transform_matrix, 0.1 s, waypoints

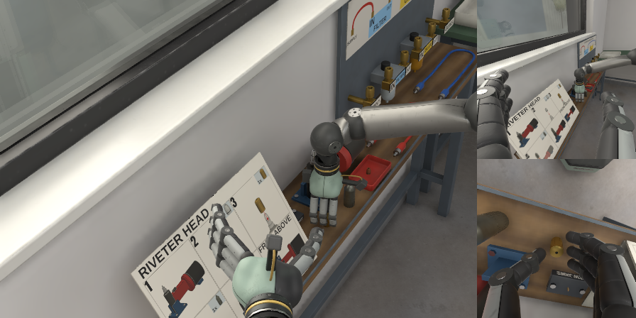R 537 -170 38, 0 0 -100, -16 99 0, 29, tips 0 -24 145, 23 22 147, 0 22 147, -23 23 146. L 465 334 484, 41 -91 -7, -90 -39 -21, 126, tips 0 76 145, 23 -74 147, 0 -74 147, -23 -74 147. Base. Camera 190 906 1127, 37 -69 -62, -91 -42 -8
right matrix: -0.987 -0.160 -0.001 0.537 -0.160 0.987 0.002 -0.170 0.001 0.002 -1.000 0.038; gripper: 0.029; thumb: 0.000 -0.024 0.145; index: 0.023 0.022 0.147; middle: 0.000 0.022 0.147; ring: -0.023 0.023 0.146
left matrix: -0.165 -0.897 0.410 0.465 -0.149 -0.389 -0.909 0.334 0.975 -0.212 -0.069 0.484; gripper: 0.126; thumb: 0.000 0.076 0.145; index: 0.023 -0.074 0.147; middle: 0.000 -0.074 0.147; ring: -0.023 -0.074 0.147
base: 0.000 0.000 0.000

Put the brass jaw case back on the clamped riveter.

right matrix: -0.987 -0.159 0.001 0.537 -0.159 0.987 0.002 -0.170 -0.001 0.002 -1.000 0.026; gripper: 0.023; thumb: 0.000 -0.022 0.145; index: 0.023 0.021 0.147; middle: 0.000 0.020 0.146; ring: -0.023 0.022 0.147
left matrix: -0.167 -0.897 0.410 0.465 -0.150 -0.388 -0.909 0.334 0.975 -0.213 -0.070 0.484
